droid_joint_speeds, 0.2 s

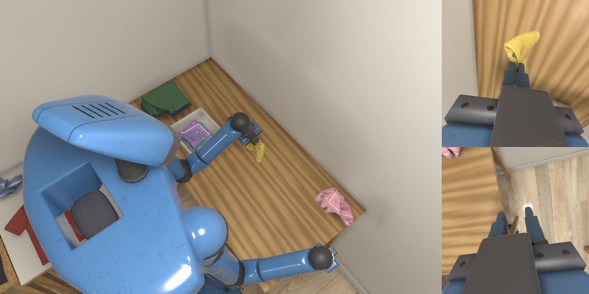R joints 34 6 119 14 -106 -27, 459 -411 959, 38 2 -93, -2 -100 -3, 34. L joints -11 17 112 -4 -109 -81, 560 138 996, 34 0 -94, -94 -1 -34, 4. Torso joints 711. Base. Camera -26 -515 2378, 28 44 -85, 80 -60 -5

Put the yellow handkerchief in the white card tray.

[0.00, 0.00, 0.00, 0.00, 0.00, 0.00, 0.64, 0.53, -0.06, 0.09, 0.18, 0.16, -0.45, 0.94, 0.000, 0.000, 0.000, 0.00]
